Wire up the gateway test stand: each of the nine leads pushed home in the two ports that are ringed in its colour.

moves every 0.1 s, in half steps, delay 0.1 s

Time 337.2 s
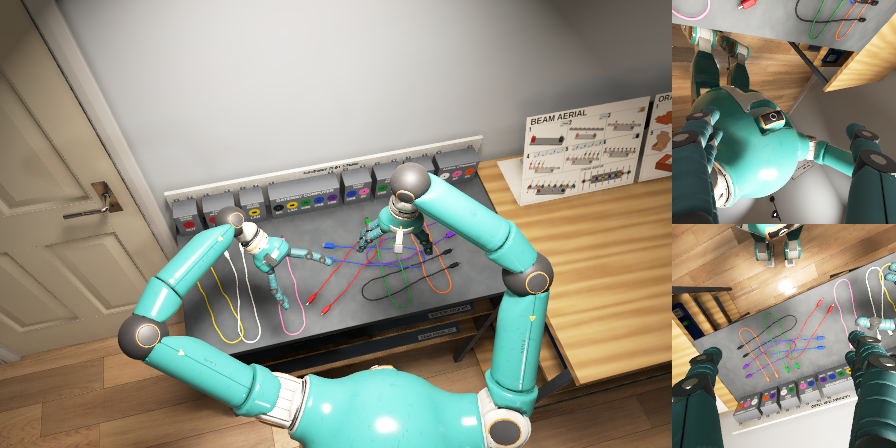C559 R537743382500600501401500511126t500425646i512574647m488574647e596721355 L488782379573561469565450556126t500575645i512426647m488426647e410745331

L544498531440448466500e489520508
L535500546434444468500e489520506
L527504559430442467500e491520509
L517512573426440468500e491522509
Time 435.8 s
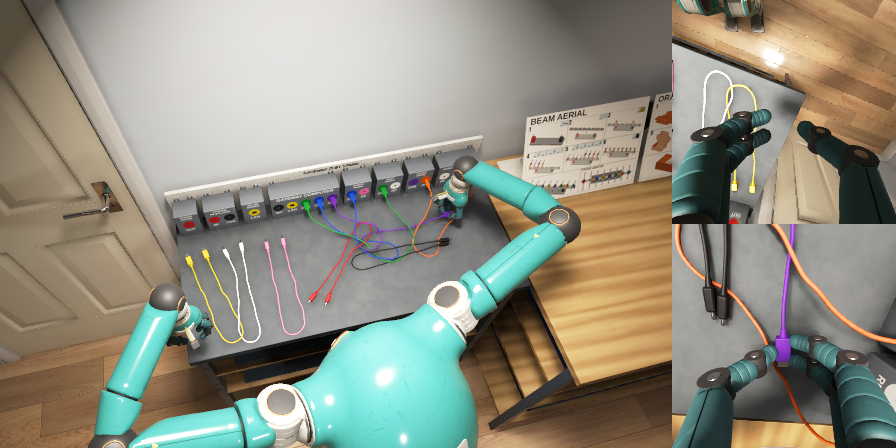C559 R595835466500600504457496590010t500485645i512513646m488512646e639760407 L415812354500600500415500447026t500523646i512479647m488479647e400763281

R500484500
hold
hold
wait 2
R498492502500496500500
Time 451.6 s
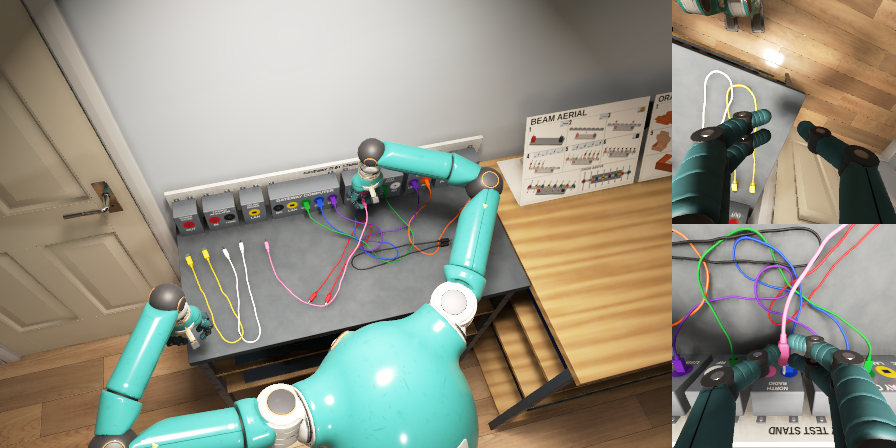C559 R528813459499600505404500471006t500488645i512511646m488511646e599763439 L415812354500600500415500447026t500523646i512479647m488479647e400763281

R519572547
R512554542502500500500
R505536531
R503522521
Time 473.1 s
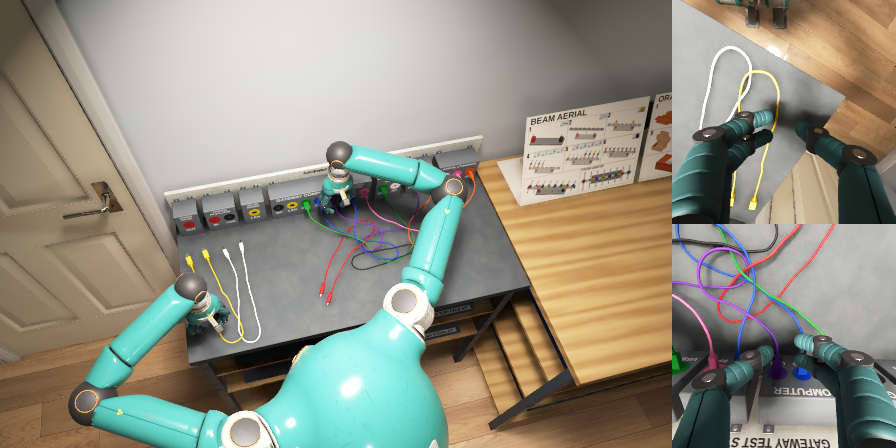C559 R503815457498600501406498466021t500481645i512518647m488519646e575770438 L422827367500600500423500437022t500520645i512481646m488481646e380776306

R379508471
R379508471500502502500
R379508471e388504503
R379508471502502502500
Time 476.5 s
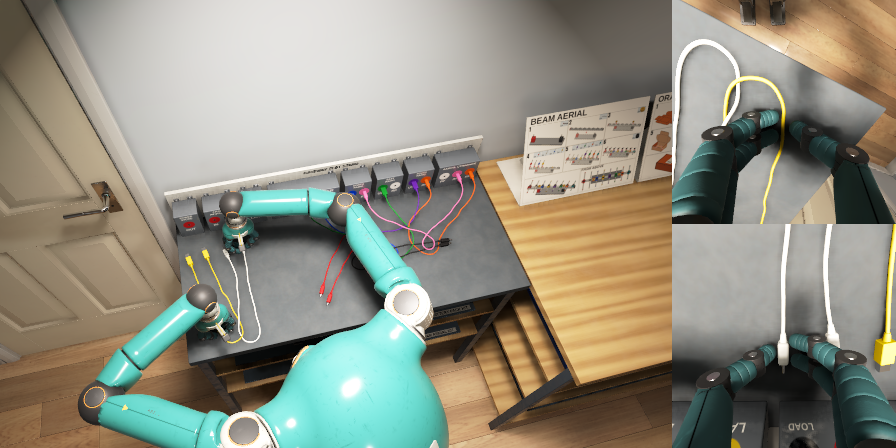C559 R434843438496600502405497469013t500484646i512513647m488514647e511786434 L424844368499600500420499441009t500514646i512488647m488488647e380786309

Rt500501499i500499499m500495500 Lt500495500i500506500m500506500
R498502500t500506498i500495498m500497499 Lt500495500i500505500m500505500
R498494500t500515494i500490496m500492496 Lt500495500i500506500m500506500
R498478500t500522490i500484493m500487493 Lt500494500i500506500m500506500
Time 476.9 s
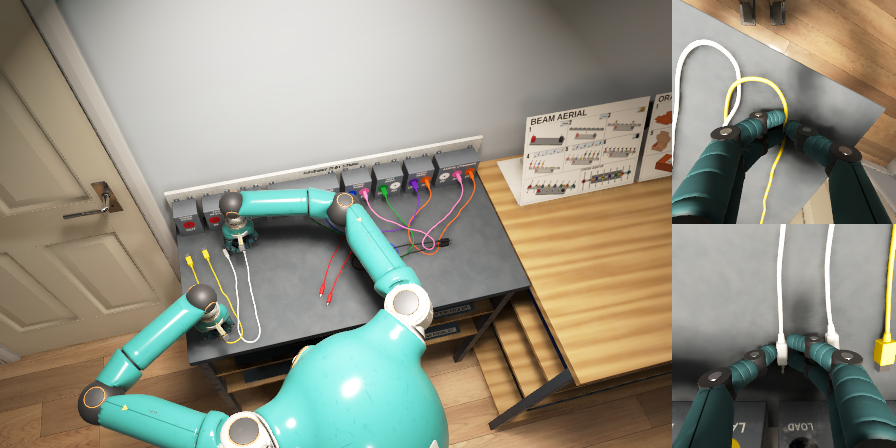C559 R434843438496600502405497469009t500484646i512511647m488510647e510786434 L424844368499600500420499440000t500509646i512494647m488494647e380786309

R498464500t500522489i500482492m500485493 Lt500494499
R500460500m500485493 Lt500494498i500505498m500505498
R500462502t500515493i500486494m500489495 Lt500485493i500512494m500512494
R498470502 Lt500479488i500518491m500517491
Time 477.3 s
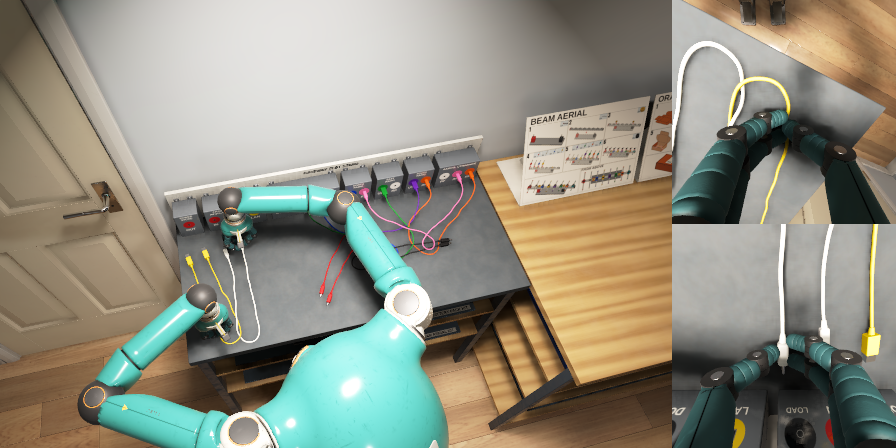C559 R434836438496600502405497469006t500487645i512510647m488510646e510784434 L424844369499600500420499441000t500506647i512496648m488497648e380786309

R498482500 Lt500478487i500518490m500518490
R500492500
hold
Lm500516491
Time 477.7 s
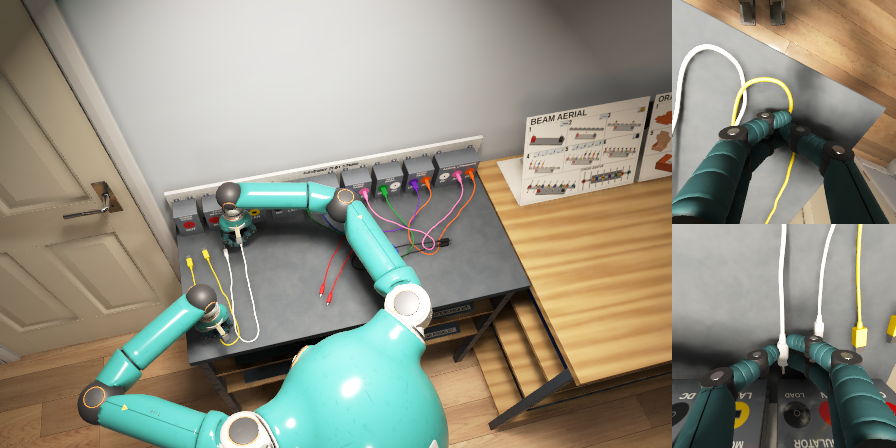C559 R434832438496600502405496469006t500487645i512510647m488510646e510781434 L424844369499600500420499441000t500503645i512500646m488500646e380786309

R500500500
R502498500
R507492497 L500506500
R515484494
R528472490
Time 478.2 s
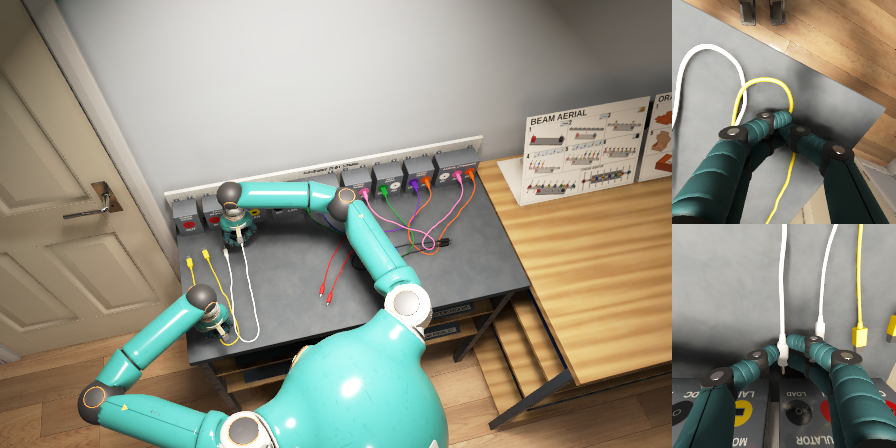C559 R435830437496600502405497469006t500487645i512510647m488510646e511781434 L424844369499600500420499440000t500503645i512500646m488500646e380786309

R539460484
R554444478e548466518
R566432476
R579426476t500516493
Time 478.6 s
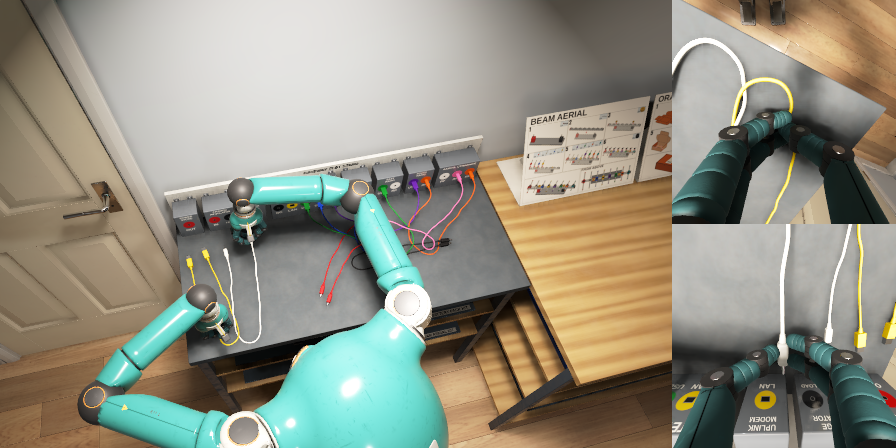C559 R445820433495600503405496469006t500487645i512510647m488510646e519776438 L424844369499600500420499441000t500503645i512500646m488500646e380786309

R584428479t500518492i500484493m500487494
R593432486498500498500t500520490i500482492m500485493
R598438493t500521490
R603446500e597456499 Le500502502
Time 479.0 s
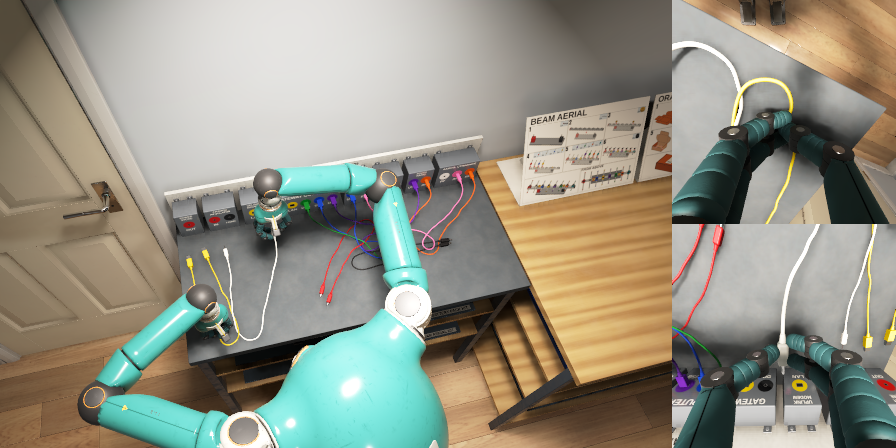C559 R465805429495600503405497469006t500487645i512510647m488510646e535769441 L424844369499600500420499441000t500503645i512500646m488500646e380786309

R608454507m500485493e609454491
R612460511500502498500
R611466515
R610472519
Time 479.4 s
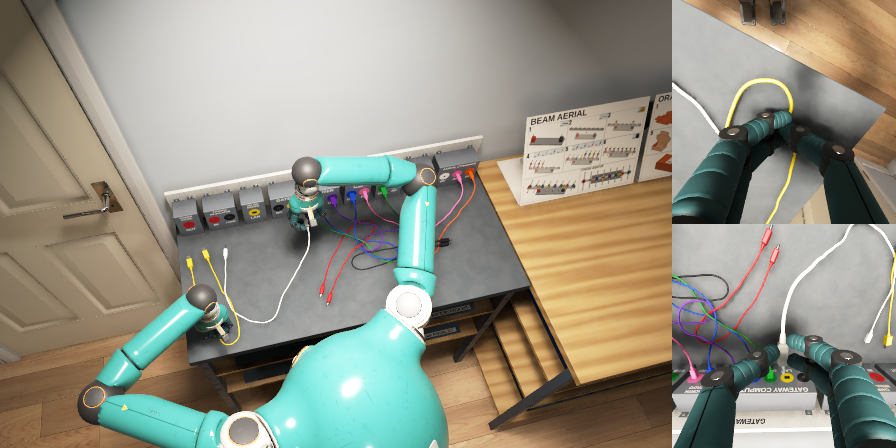C559 R489796431496600504405497470006t500487645i512510647m488510646e557761440 L424844369499600500420499441000t500502645i512500646m488500646e380786309

R612472521
R611476525
R611482529500500500500t500515493i500486494m500489495
R610488533
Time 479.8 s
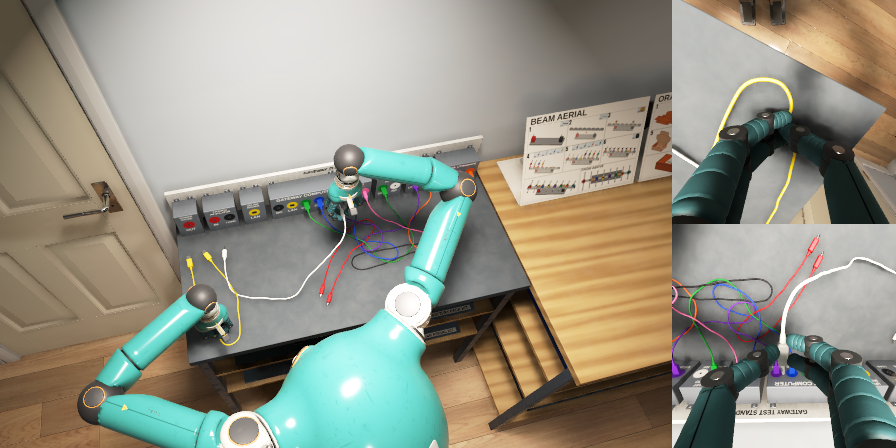C559 R513790436496600504405498470006t500487645i512510647m488510646e581760433 L424844369499600500420499441000t500502645i512500646m488500646e380786309

R612492538
R609498541502502498500
R608502545
R608504547
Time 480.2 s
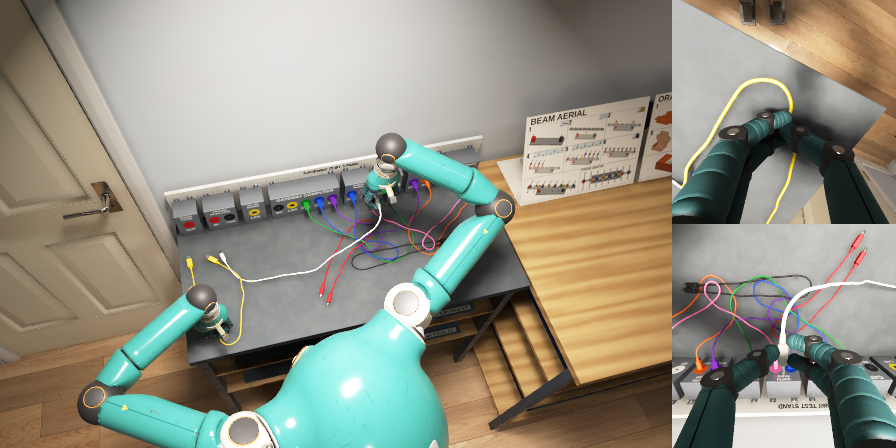C559 R538789444497600505404498471006t500487645i512510647m488510646e602759418 L424844369499600500420499440000t500502645i512500646m488500646e380786309

R608506547e548498439
R608512547502500498500e539502447
R606520549i500485494e532502452
R602532548502500498500t500518492i500484493m500487494e525500459
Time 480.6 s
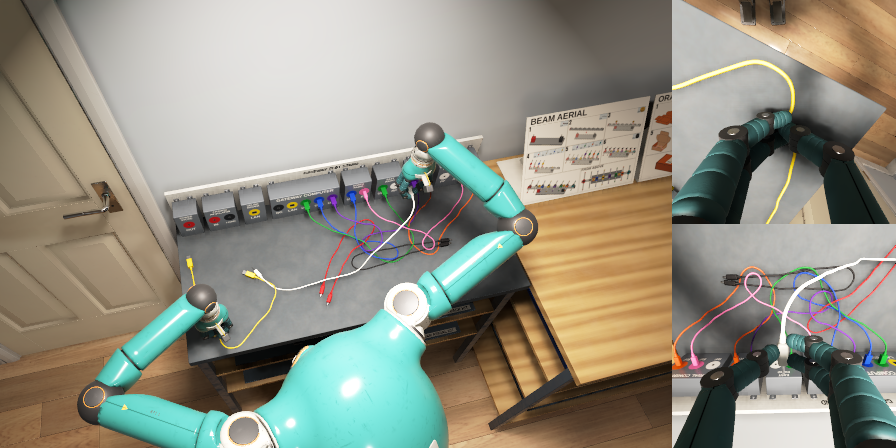C559 R561791454497600505404499471006t500487645i512510647m488510646e612758405 L424844369499600500420499441000t500502645i512500646m488500646e380786309

R598544548t500520491i500482492m500485494e517502468
R590558548502502498500t500521490i500481491m500485493
R582568547
R573576550502500498500t500520490
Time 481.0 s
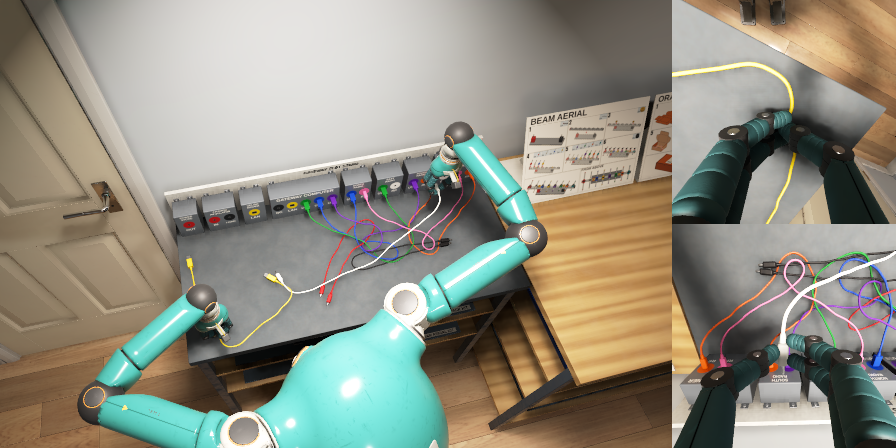C559 R582802465497600506404499472006t500487645i512510647m488510646e616758398 L424844369499600500420499440000t500502645i512500646m488500646e380786309

R565580553502500498500
R550580556
R537576558502500498500
R526564553
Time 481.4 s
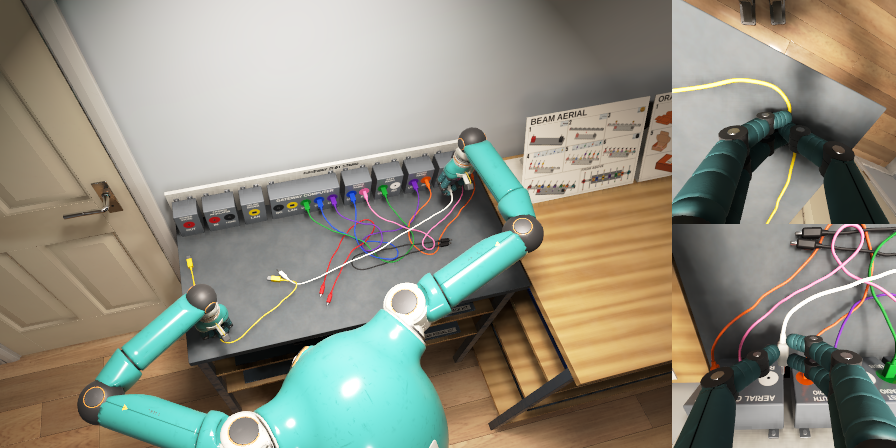C559 R595819477497600506404499471006t500487645i512510647m488510646e615759401 L424844369499600500420499440000t500502645i512500646m488500646e380786309

R515548545502500498500
R507532533
R503522523t500515493i500485493m500489495
R502510510t500514494i500486494
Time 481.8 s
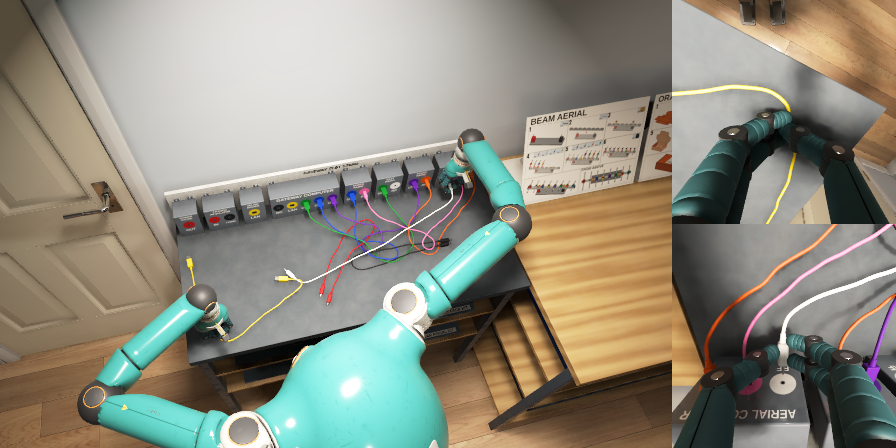C559 R598829486498600507404500471006t500487645i512510647m488510646e611761409 L424844369499600500420499440000t500502645i512500646m488500646e380786309

R499502504502500498500
hold
hold
hold
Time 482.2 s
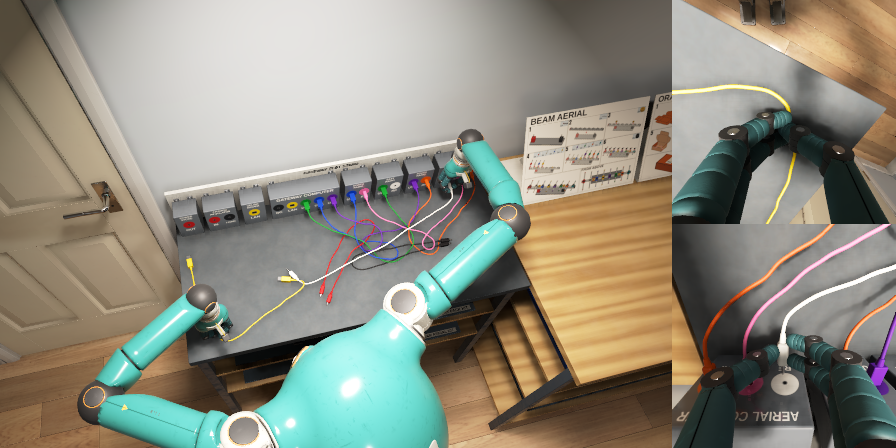C559 R598829487498600508404501472006t500487646i512510647m488510646e610762410 L424844369499600500420499440000t500502645i512500646m488500646e380786309

R497500504500498500500
R495502507
R494502511498498500500
R496502512498498500500
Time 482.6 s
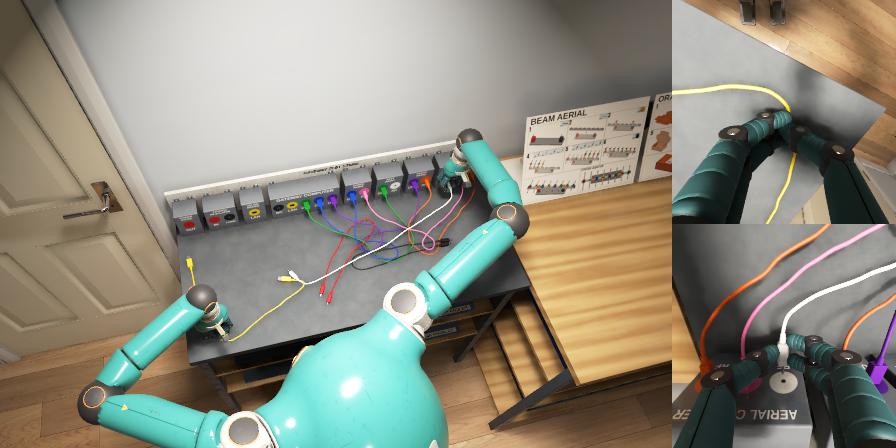C559 R597830488498600508404500471006t500487646i512510647m488510646e610762410 L424844369499600500420499440000t500502645i512500646m488500646e380786309

R496500512
R496500512
R496500514
R496500516
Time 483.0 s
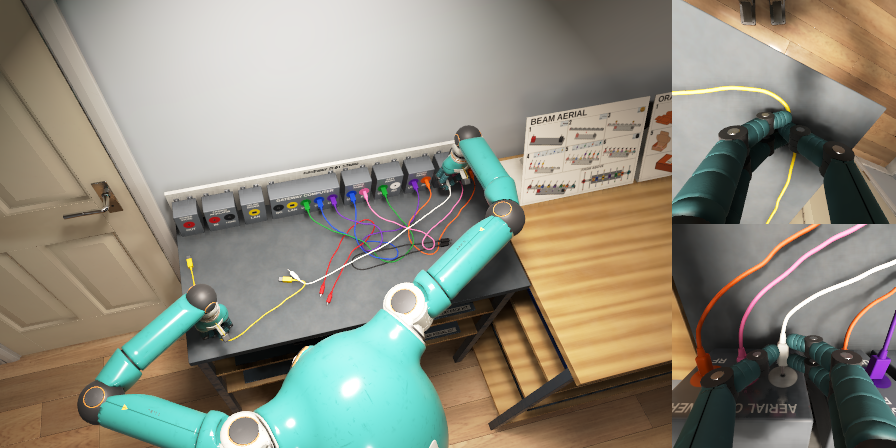C559 R596830490498600507405500470006t500487646i512510647m488510646e608762413 L424844369499600500420499440000t500502645i512500646m488500646e380786309

R496500514
R496500514t500516493i500485493
R496500512502498500500t500518491i500483492m500487494
Rt500520490i500482491m500485493
